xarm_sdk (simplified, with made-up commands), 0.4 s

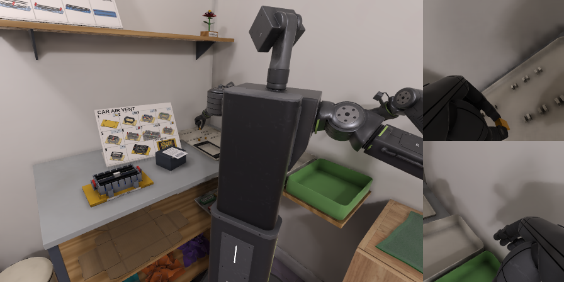R 325 -268 307, -11 51 -85, 98 18 -2, 81, tips 13 -10 103, 18 89 104, 3 90 105, -11 90 102, -24 88 86. L 564 601 57, 1 9 -100, -16 -98 -9, 2, tips 13 -30 105, 13 -50 105, 5 -38 54, -8 -35 48, -18 -34 44. Base. Camera -657 -159 578, 81 44 -40, 49 -87 4
right.set_servo_cartesian([324.9, -268.0, 307.3, -178.7, -31.5, 99.7])
right.set_gripper_position(850)
right.move_thumb(12.6, -10.3, 103.3)
right.move_index(17.7, 89.0, 104.3)
right.move_middle(3.3, 89.5, 105.3)
right.move_ring(-10.5, 89.9, 102.2)
right.move_little(-23.6, 87.9, 85.7)
left.set_servo_cartesian([563.9, 601.3, 57.5, -175.0, 0.2, -9.3])
left.set_gripper_position(16)
left.move_thumb(12.9, -29.8, 104.7)
left.move_index(13.1, -50.0, 105.2)
left.move_middle(5.5, -37.9, 53.9)
left.move_ring(-8.4, -35.4, 48.3)
left.move_little(-18.3, -34.3, 44.3)
base.move(0.0, 0.0, 0.0)

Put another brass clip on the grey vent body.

right.move_thumb(12.5, -10.3, 103.3)
right.move_index(17.8, 89.0, 104.3)
right.move_ring(-10.6, 89.9, 102.2)
left.set_servo_cartesian([540.1, 593.8, 82.3, -174.8, -0.4, -7.8])
left.set_gripper_position(0)
left.move_thumb(13.9, -38.1, 102.4)
left.move_index(14.1, -42.3, 102.6)
left.move_middle(5.5, -37.9, 53.8)
left.move_ring(-8.4, -35.1, 48.5)
left.move_little(-18.0, -34.3, 44.3)
